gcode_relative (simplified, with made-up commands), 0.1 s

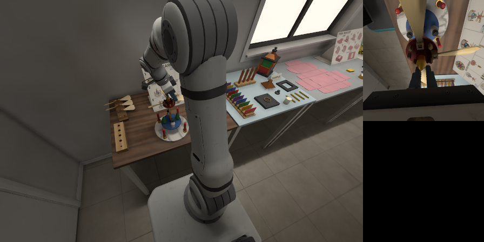R 516 -37 252, -5 -39 -92, 100 -2 -5, 11. Base. Camera -5 123 728, 59 -22 -78, -36 -93 0

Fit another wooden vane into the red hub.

G91 G1 X0.0 Y0.0 Z0.0 A0.0 B0.0 C0.0 S6.3
